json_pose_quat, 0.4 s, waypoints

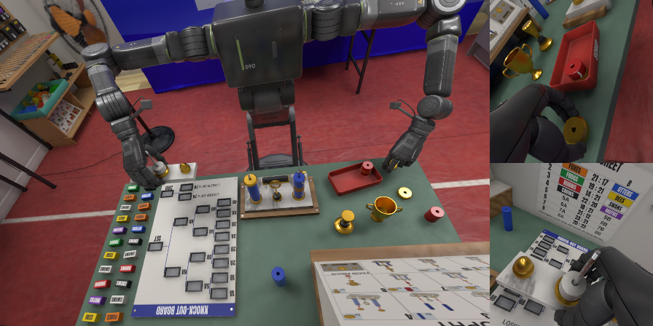R 447 -324 1115, 0 30 -95, 100 0 0, 50, tips 15 14 125, 21 79 125, 4 79 125, -12 79 121, -28 78 109. L 335 425 875, -1 -1 -100, -71 70 0, 35, tips 15 -21 124, 24 -70 125, 6 -71 125, -11 -43 56, -22 -42 51. Base. Camera 828 28 1641, -59 -15 -80, -1 98 -18
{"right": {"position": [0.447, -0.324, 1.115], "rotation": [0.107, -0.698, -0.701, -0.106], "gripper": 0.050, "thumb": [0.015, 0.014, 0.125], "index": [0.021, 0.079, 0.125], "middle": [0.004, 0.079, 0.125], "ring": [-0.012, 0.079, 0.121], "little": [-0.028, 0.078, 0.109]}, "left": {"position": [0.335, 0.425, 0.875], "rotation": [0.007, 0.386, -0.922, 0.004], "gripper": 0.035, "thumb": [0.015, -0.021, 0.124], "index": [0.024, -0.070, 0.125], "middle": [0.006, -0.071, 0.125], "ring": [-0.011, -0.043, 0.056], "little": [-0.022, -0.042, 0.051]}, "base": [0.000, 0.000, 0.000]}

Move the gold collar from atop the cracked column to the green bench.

{"right": {"position": [0.448, -0.324, 1.117], "rotation": [0.108, -0.697, -0.701, -0.106], "gripper": 0.035, "thumb": [0.015, 0.056, 0.111], "index": [0.020, 0.056, 0.120], "middle": [0.004, 0.066, 0.122], "ring": [-0.012, 0.074, 0.121], "little": [-0.028, 0.074, 0.109]}, "left": {"position": [0.334, 0.425, 0.875], "gripper": 0.022, "ring": [-0.011, -0.044, 0.055], "little": [-0.021, -0.041, 0.052]}}
